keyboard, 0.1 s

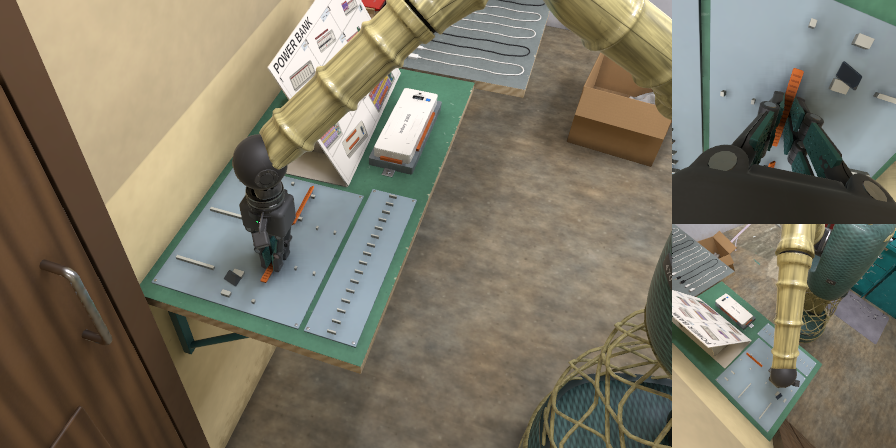R -141 902 745, 0 100 1, -93 0 36, 11. Camera 926, -2 74 67, 100 3 0

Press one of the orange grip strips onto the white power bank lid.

> r5 x3
